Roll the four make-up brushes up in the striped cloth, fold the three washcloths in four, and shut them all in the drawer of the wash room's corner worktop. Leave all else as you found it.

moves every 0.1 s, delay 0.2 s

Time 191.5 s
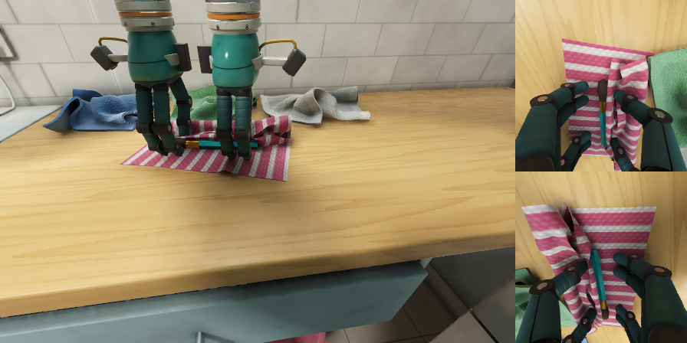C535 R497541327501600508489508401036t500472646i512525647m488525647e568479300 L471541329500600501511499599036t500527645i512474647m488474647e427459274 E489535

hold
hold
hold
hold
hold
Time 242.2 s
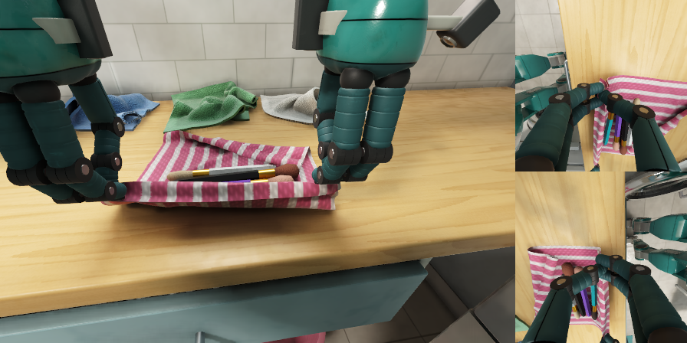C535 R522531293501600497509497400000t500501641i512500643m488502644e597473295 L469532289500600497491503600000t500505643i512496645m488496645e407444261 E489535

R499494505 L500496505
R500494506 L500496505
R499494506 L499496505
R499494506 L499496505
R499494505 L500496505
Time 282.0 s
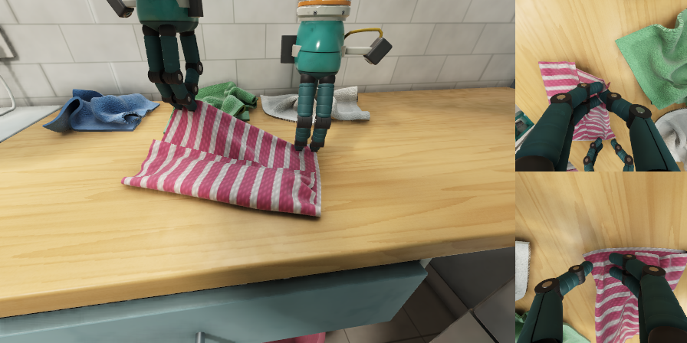C535 R522539327500600497491497400022t500480645i512519647m488519647e590471297 L476526334500600497527503596000t500505646i512494647m488494647e435454275 E489535

R500505500
R500503500
hold
R500502500
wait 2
R500501500t500504500i500495500m500496500
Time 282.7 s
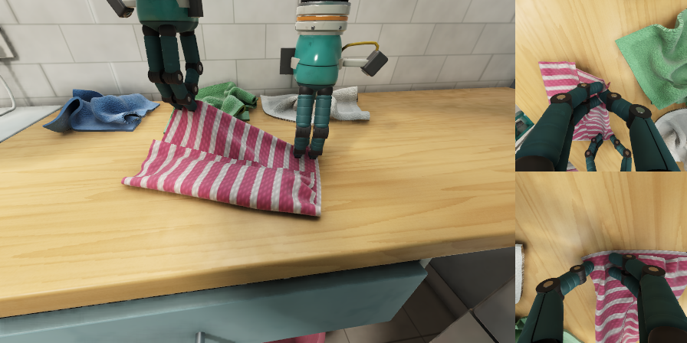C535 R522542327500600497491497400020t500481645i512519647m488518647e590473297 L476526334500600497527503596000t500505646i512494647m488494647e435455275 E489535

R500501501i500494500m500495500
Rt500504500i500494500m500495500
R500502501t500504501i500495500m500495500
R501502501t500504499i500495499m500496499
R501502501t500514494i500488495m500489495
Rt500522489i500481492m500482492
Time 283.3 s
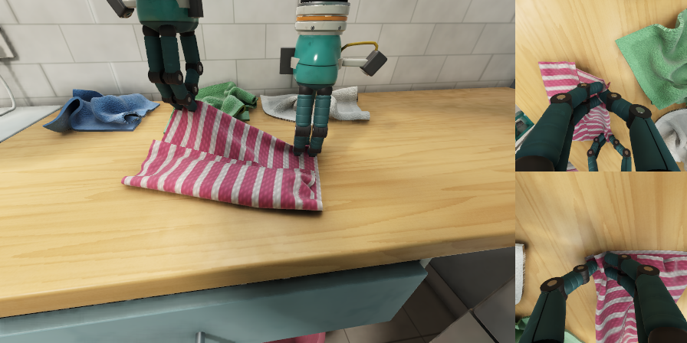C535 R522542327500600497491497400009t500487645i512512647m488512647e590473297 L476526334500600497527503596000t500505646i512494647m488494647e435455275 E489535

Rt500516492i500486494m500486494
Rt500510495i500491496m500491497
Rt500507497i500493497m500494498
Rt500504499i500496499m500496499
Rt500502500i500498500m500498500
Rt500503499i500497499m500497499
Rt500511495i500490496m500490496
Rt500519489i500483492m500484492
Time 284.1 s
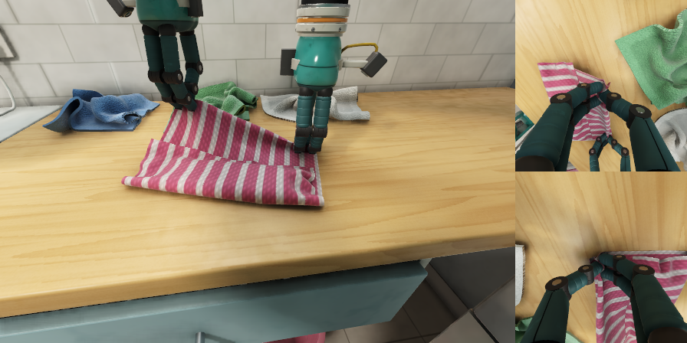C535 R522542328500600497491497400000t500494643i512506645m488506645e590473297 L476526334500600497527503596000t500505646i512494647m488494647e435454275 E489535

Rt500520488i500483491
Rm500483492
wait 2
R500499500
R500498499i500483491
R499494498 L500500499
R499491497e501492500 L499500497
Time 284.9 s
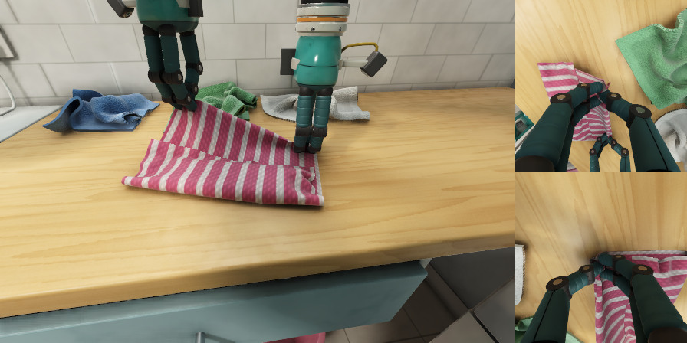C535 R522542327500600497491497400000t500495643i512505645m488505645e590473297 L476526334500600497527503596000t500505646i512494647m488494647e435455275 E489535

R499488496e502490500 L499500497
R499486494 L499500496
R499485493 L499501496
R498485494 L498500496
R498488494 L499500496
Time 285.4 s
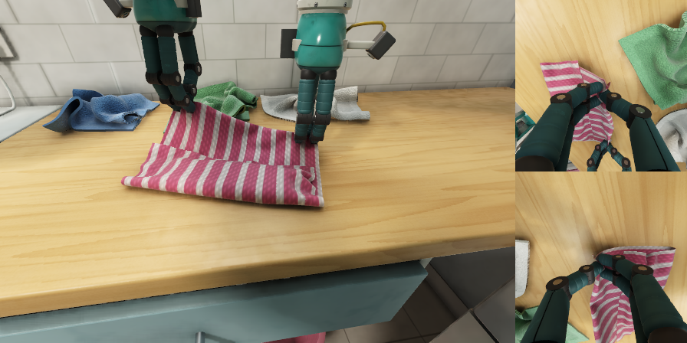C535 R522536325500600497491497400000t500495643i512505645m488505645e590470297 L476526333499600497527503596000t500505646i512494647m488494647e434454275 E489535

R499490495
R500493497 L500500499
R499497498 L500500499
R499499499
hold
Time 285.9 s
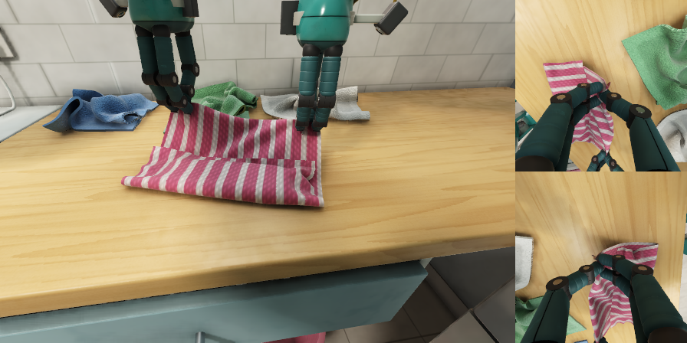C535 R522530322500600497491497400000t500495643i512505645m488505645e591467297 L476526331499600497527503596000t500505646i512494647m488494647e432453274 E489535

hold
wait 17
L500499499
R500499498501500500500 L499499498501500500500
R500497496503500500500 L499498497502499500500
R499494494504501500500 L498496494504498499500e489489495
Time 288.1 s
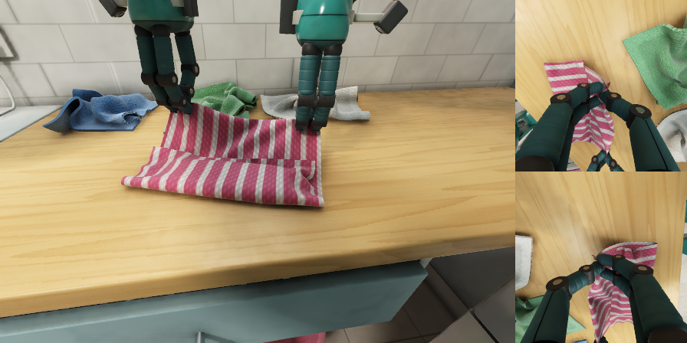C535 R521530322500600497491497400000t500495643i512504645m488505645e591467297 L476526331500600497527503596000t500505646i512494647m488494647e432453274 E489535

R498493492505501499500 L497494492505498498500
R498492490506501498500 L496493490506497498500
R498493489507501498500 L496496489506497498500
R498492489507501499500 L496496488507497498500
R498493489506501499500 L497496488507497498500
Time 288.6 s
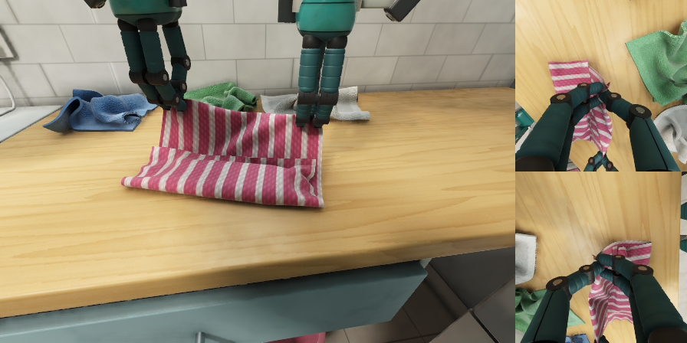C535 R521527318502600507490507401000t500495643i512504645m488505645e592464296 L474524327502600507523493597000t500505646i512494647m488494647e425448271 E489535

R498495488506501499500 L497496488506497498500
R498496489506500498500 L497498490505498499500
R498497492504500498500t500520488 L498499492503498499500
R498498495502501499500 L499499495502499499500
R500499497 L499499498
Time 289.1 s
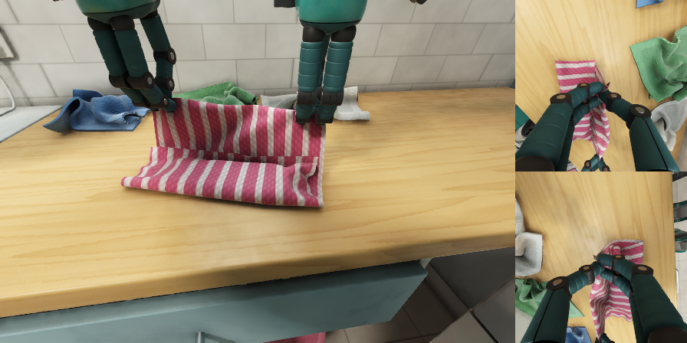C535 R520524312504598519489519402000t500495643i512504645m488505645e592461296 L473522321504598518518481597000t500505646i512494647m488494647e415443266 E489535

R500499499501500500500 L500500499
R500500500
hold
hold
hold
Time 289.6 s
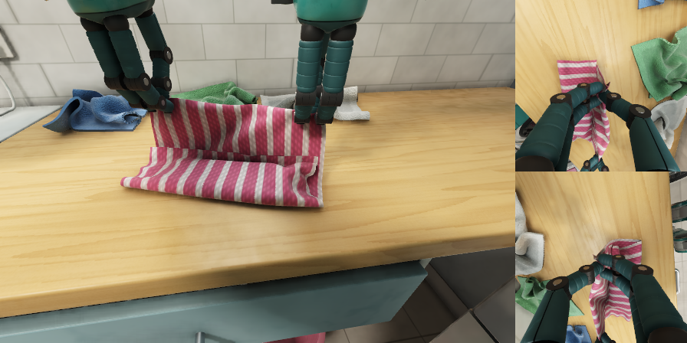C535 R519523311505598521488521403000t500495643i512504645m488505645e592461297 L472522320505598520517480596000t500505646i512494647m488494647e414442265 E489535

hold
hold
hold
L500499500501500500500
R500499499 L499499499
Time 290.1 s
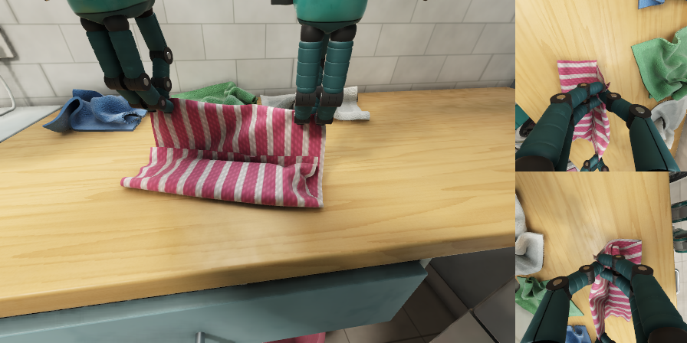C535 R519523311505598520488521403000t500495643i512504645m488505645e592461297 L472522320505598520517480596000t500505646i512494647m488494647e414442265 E489535

R500498498502500500500 L499498498501500499500
R500496497503501500500 L499497497502500499500
R500495495503501500500 L499496496503500499500
R499495495503501499500 L499496494504500500500
R499495495504501499500 L498496494504501500500
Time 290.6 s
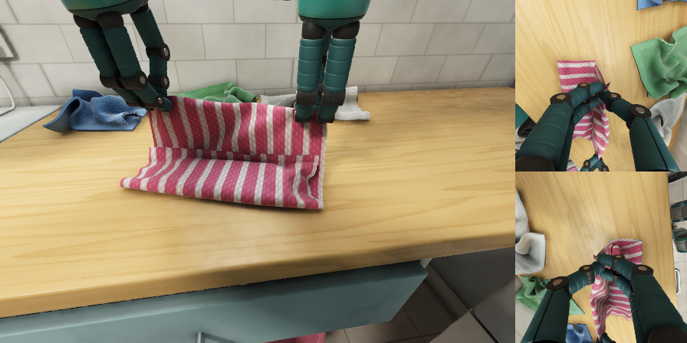C535 R520522310505597523487523404000t500495643i512504645m488505645e592460297 L472521319506597523517477596000t500505646i512494647m488494647e412441264 E489535

R499495494504501499500 L498495494504501499500
R499495495503502500500 L499496495503500499500
R499496496502501500500 L499497497502500500500
L499498498
R500499499501500500500
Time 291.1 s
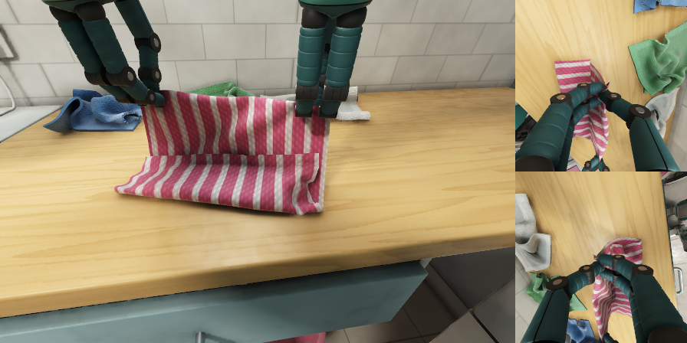C535 R519519308507595529485530406000t500495643i512504645m488505645e590458297 L471519316507595529518470594000t500505646i512494647m488494648e409439261 E489535

hold
L500500500501500499500
hold
L500500500500500500500
hold
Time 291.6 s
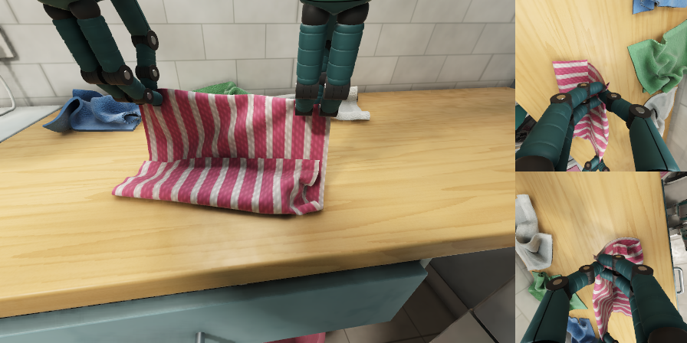C535 R519519307507595530486531406000t500495643i512504645m488505645e590458297 L471518316507595530518469593000t500505646i512494647m488494648e408438260 E489535

hold
hold
R500500501 L500500501
R500500502 L500500502 B498500500
R499500505 L499500504 B496500500
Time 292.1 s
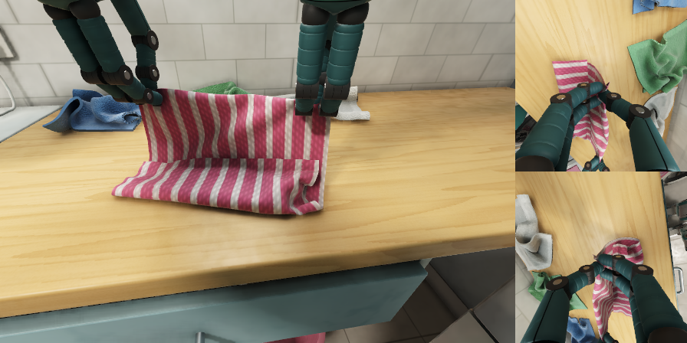C535 R519519307507595530486531406000t500495643i512504645m488505645e590458297 L471518316507595530518469593000t500505646i512494647m488494648e408438260 E489535

R499500506 L499499506 B493500500
R498500508 L498499509 B491500500
R498500510e497497501 L498500510 B489500500
R498500512 L498500512e504501503 B487500500
R498499514 L497501514e505501503 B486500500
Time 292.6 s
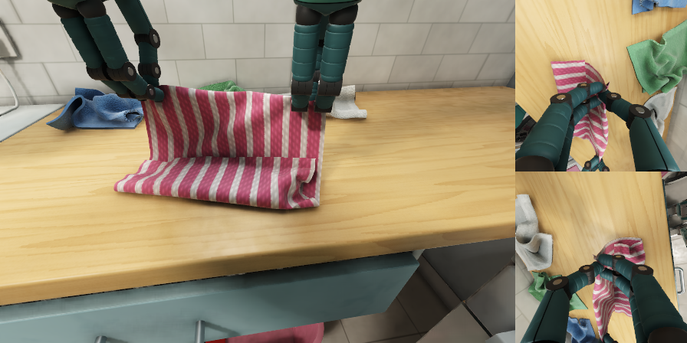C535 R517517310507595530485531406000t500495643i512504645m488505645e588456297 L469516319507595530518469593000t500505646i512494647m488494648e407437261 E489535

R497499514 L497499514 B486500500
R497501514 L497501514 B485500500
R497501515 L497501515 B485500500
R498500514 L497499515 B486500500
R498499514 L498499514 B487500500
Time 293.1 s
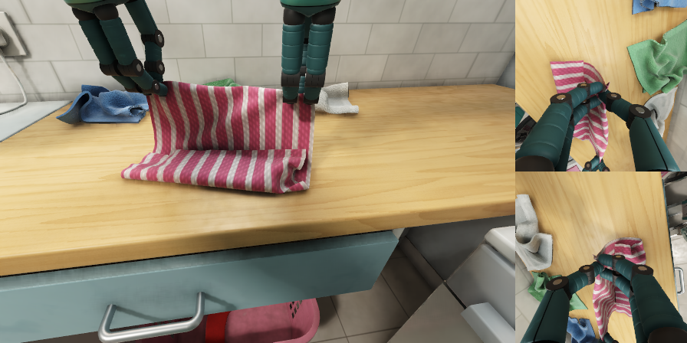C535 R511517318507595530486531406000t500495643i512504645m488505645e582455298 L463517327507595530517470594000t500505646i512494647m488494648e405439263 E489535

R498500513 L498500512 B488500500
R498500511 L498501511 B489500500
R498500508 L498500509 B491500500
R499500506 L498500506 B493500500
R499500504 L499500504 B496500500
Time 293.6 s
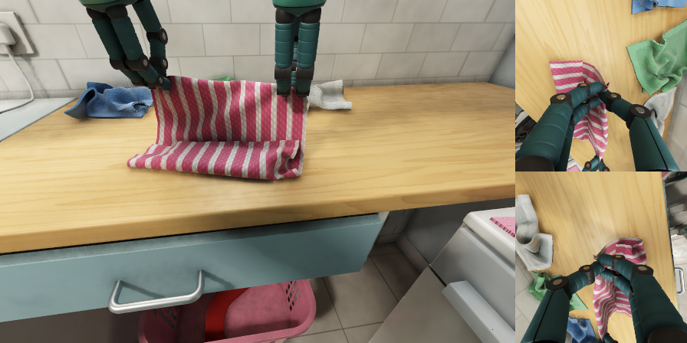C534 R511518326507595530485531406000t500495643i512504645m488505645e581457298 L463517335507595530519469593000t500505646i512494647m488494648e408442266 E489535

hold
hold
hold
hold
hold
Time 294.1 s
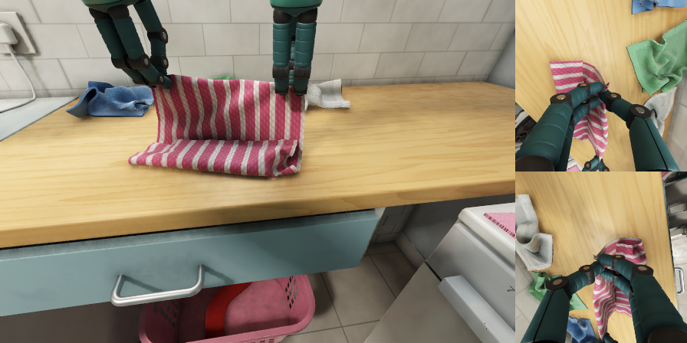C535 R509519327506595530486531406000t500495643i512504645m488505645e579458298 L461518336507595530517469594000t500505646i512494647m488494648e408443265 E489535

hold
hold
hold
hold
hold
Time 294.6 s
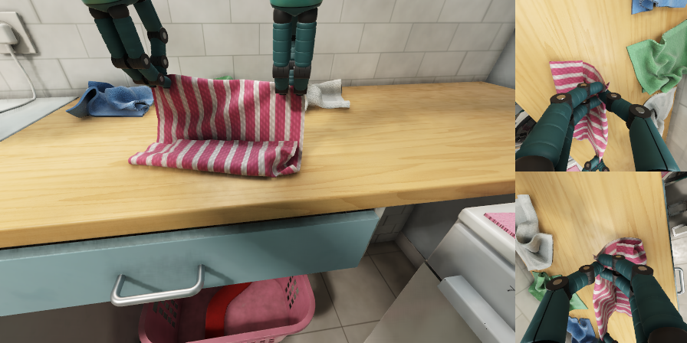C535 R509519327506595530486531406000t500495643i512504645m488505645e580458298 L461518336507595530517469594000t500505646i512494647m488494648e408443265 E489535

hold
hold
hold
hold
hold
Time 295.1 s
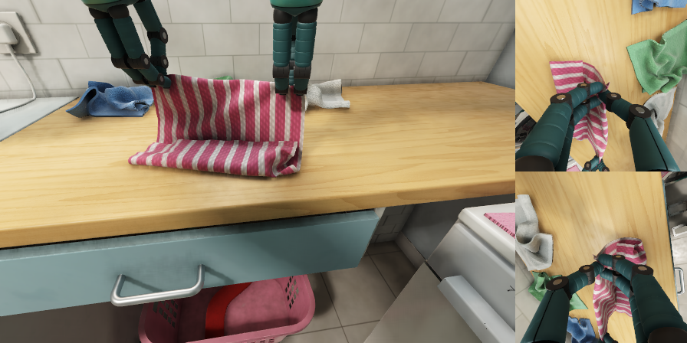C535 R509519327506595530486531406000t500495643i512504645m488505645e580458298 L461518336507595530517469594000t500505646i512494647m488494648e408443265 E489535

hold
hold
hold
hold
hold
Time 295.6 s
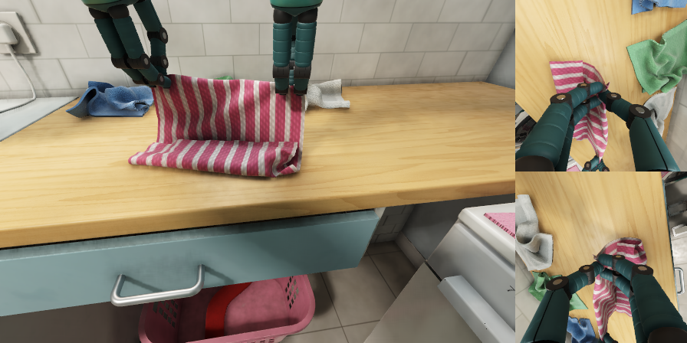C535 R509519327506595530486531406000t500495643i512504645m488505645e580458298 L461518336507595530517469594000t500505646i512494647m488494648e408443265 E489535

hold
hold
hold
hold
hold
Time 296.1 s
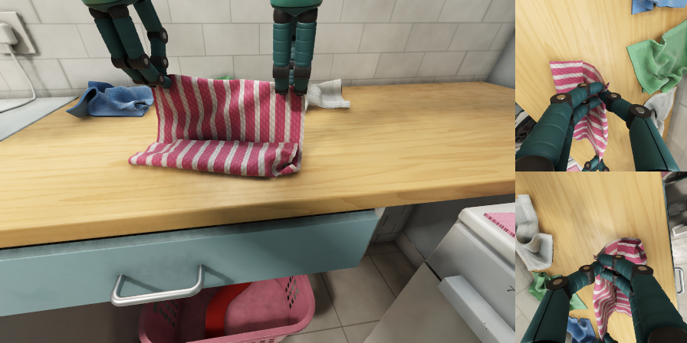C535 R509519327506595530486531406000t500495643i512504645m488505645e580458298 L461518336507595530517469594000t500505646i512494647m488494648e408443265 E489535

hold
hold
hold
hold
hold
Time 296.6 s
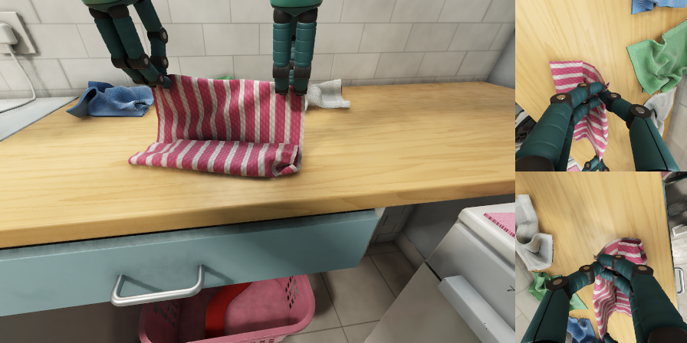C535 R509519327506595530486531406000t500495643i512504645m488505645e580458298 L461518336507595530517469594000t500505646i512494647m488494648e408443265 E489535

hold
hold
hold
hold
R500500499 L500500499
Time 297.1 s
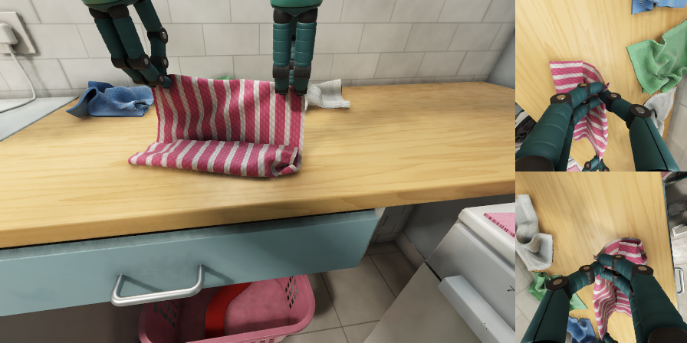C535 R509519327506595530486531406000t500495643i512504645m488505645e580458298 L461518336507595530517469594000t500505646i512494647m488494648e408443265 E489535

R499500498501500500500 L499500498501500500500
R499500495502500499500 L498500494503500499500
R498500492503500499500 L498500490505500499500
R497500488505500499500 L497500487507500499500
R496501486506500498500 L496501485508500498500
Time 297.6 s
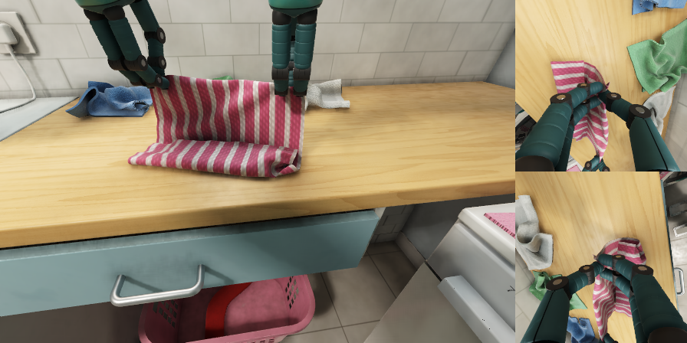C535 R509519326507595532486532406000t500495643i512504645m488505645e579458298 L461518334507595532517467593000t500505646i512494647m488494648e406443264 E489535

R496502485507500498500 L496502483508500498500
R496503484507500498500 L496503483508500498500
R496504484506500498500 L496504484508500498500
R496505485506501498500 L496506484508500498500
R496507486507501498500 L496508484508500498500
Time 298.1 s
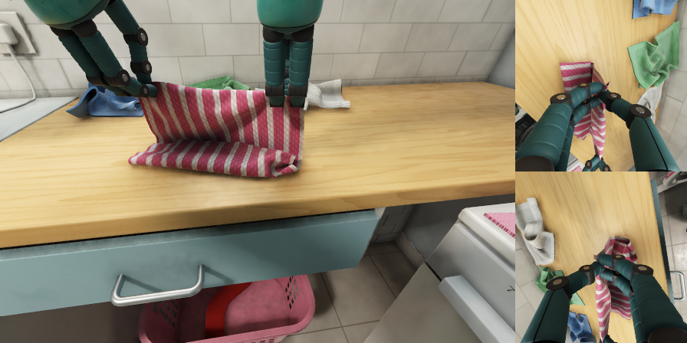C535 R507519318509590542487543411000t500495643i512504645m488505645e576458299 L459518326510588546516453587000t500504646i512494647m488494648e398441257 E489535

R496508487507500498500 L496509485508501498500
R496509487506500499500 L497510486508501498500
R496510487506500499500 L497510487508500498500
R497511488507500498500e482500501 L497511488508500498500e489516493
R497512489507500498500e479494501 L497513489509500498500e489518494
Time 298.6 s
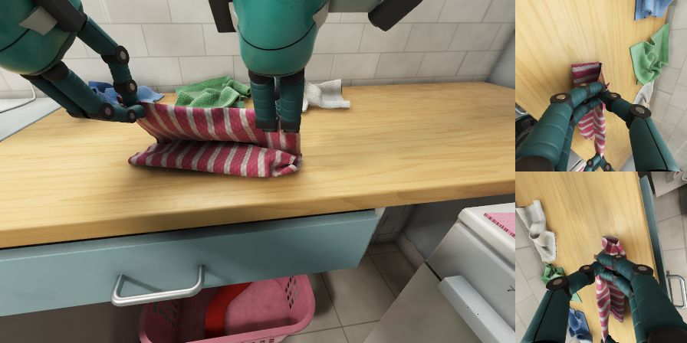C535 R505523311512584553488554417000t500495643i512504645m488505645e569460300 L457523318513580559515440578000t500504646i512494647m488494648e389446252 E489535

R497512490506500498500e480497501 L497513490509500498500
R498513491506500499500e481500500 L498514491508500498500
R498510493505500499500e483498499 L499511493507500498500
R498508495504500499500e485497499 L499509494505500498500i500522488
R499506496e489496499 L499507496503500499500
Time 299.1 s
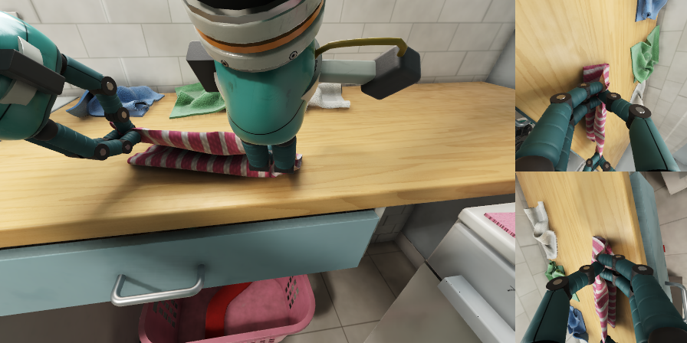C535 R504530305515575564490566425000t500495643i512504645m488505645e559460301 L456530312516568572512427567000t500504646i512494647m488494648e384456248 E489535

R500503498e493495499 L499504498502500500500
Re496496500
R500501500500500500500
R500500500
hold
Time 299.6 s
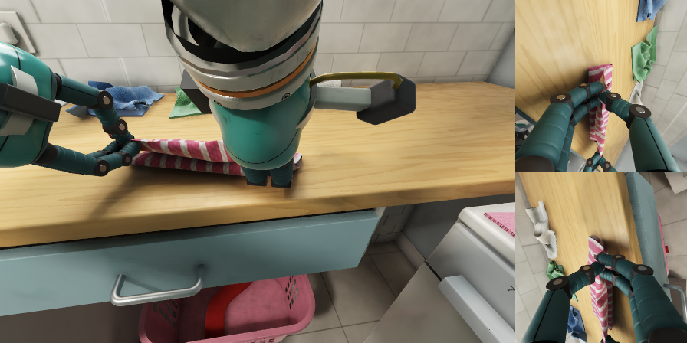C535 R504532304515574566490568427000t500495643i512504645m488505645e553457300 L456532311517564574511424564000t500504646i512494647m488494648e382461247 E489535

L500500500
hold
hold
hold
R500500499499500500500 L500500499
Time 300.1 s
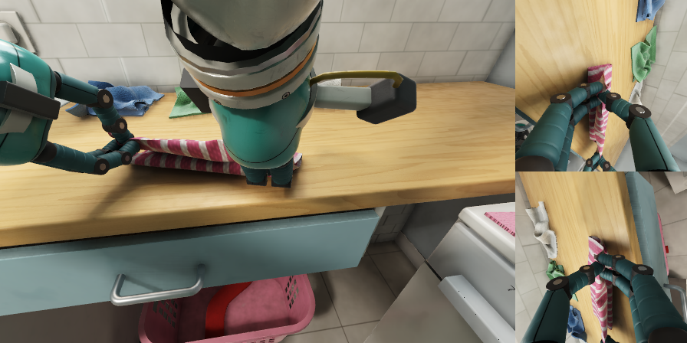C535 R504532304515573566490568427000t500495643i512504645m488505645e553457300 L456532311517564575511424564000t500504646i512494647m488494648e382461247 E489535

R500500497498500500500 L500501498
R500499496496500501500 L499501497
R500499495495500501500 L499501497
R500500495496500501500 L499501497
R500500497497500501500
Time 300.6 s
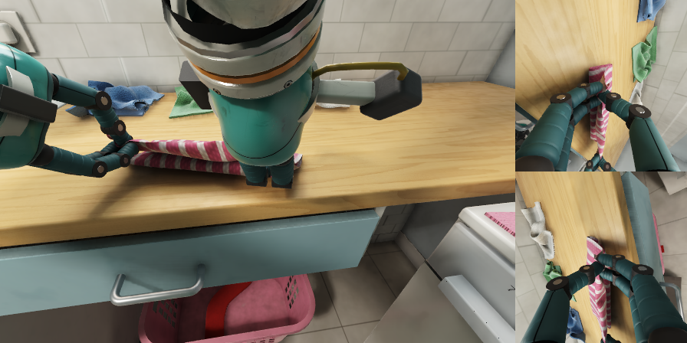C535 R504531302515576563490564424000t500495643i512504645m488505645e554457300 L455532310517564575511424564000t500504646i512494647m488494648e381461246 E489535

R500500499 L500500498
R500500499
L500500500
hold
hold
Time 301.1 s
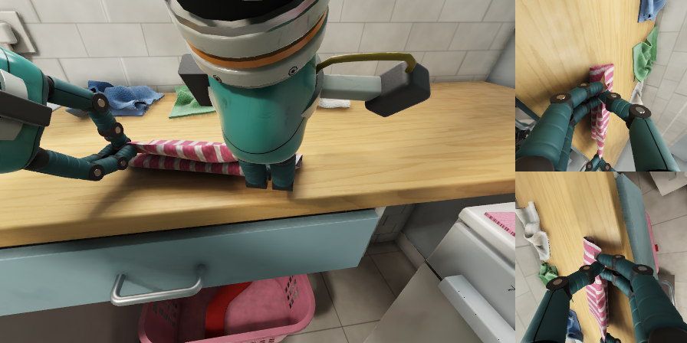C535 R504532301514579560489561422000t500495643i512504645m488505645e555457300 L455532309517564575511424564000t500504646i512494647m488494648e381462246 E489535

hold
hold
hold
Rt500519489i500484492m500484492
Rt500508495i500495496m500495496
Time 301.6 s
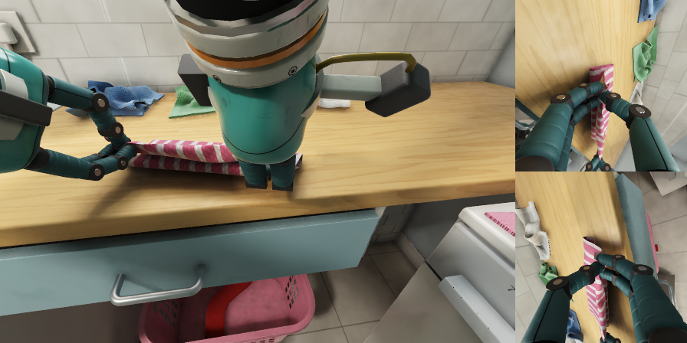C535 R504532301514579560489562422000t500495643i512504645m488505645e555457300 L455532309517564575511424564000t500504646i512494647m488494648e381462246 E489535

Rt500487501i500513501m500513501
Rt500475502i500524501m500524501
Rt500472503i500526502m500526502
Rt500483502i500517501m500517501
Ri500507500m500507500
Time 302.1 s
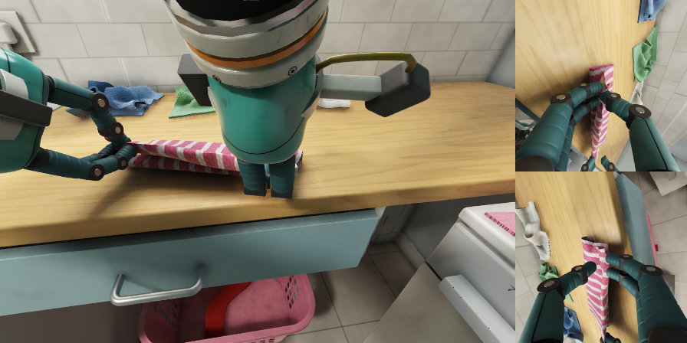C535 R504532301514579560489562422023t500479645i512519646m488520646e555457300 L455532309517564575511424564000t500504646i512494647m488494648e381462246 E489535

Rt500499500
hold
R501499500
R501498500
R501497499
R502497499499500500500
R504497499498500500500
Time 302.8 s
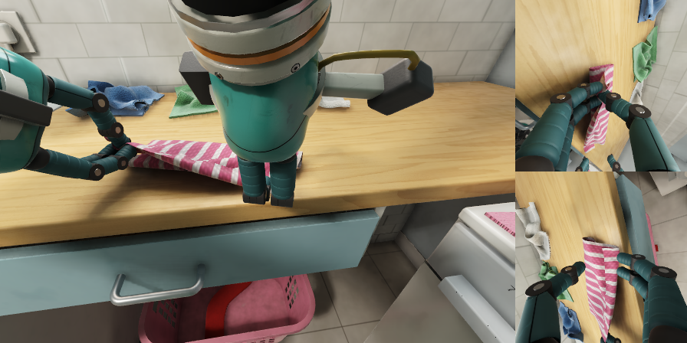C535 R504531301514579560489562422045t500468645i512530646m488531646e556456300 L455532309517564575511424564000t500504646i512494647m488494648e381462246 E489535

R506496499497500501500
R508495499496500501500
R511495499495500502500
R515495500492500502500
R518495500490501503500
